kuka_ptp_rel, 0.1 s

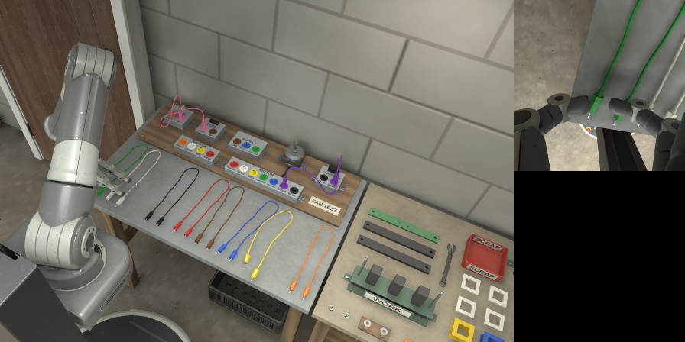R joints -20 56 31 109 132 -43 -2, 413 330 15, 3 -10 -99, 26 -96 11, 22, tips 0 -23 158, 30 124 158, 0 22 160, -30 124 156. Torso joints 843. Base. Camera -219 -559 1289, 59 25 -77, 46 -89 6

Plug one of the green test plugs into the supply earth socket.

PTP_REL {A1 -0.17, A2 0.32, A3 -0.16, A4 -0.18, A5 -0.24, A6 0.15, A7 0.14}
GRIP(21.7)
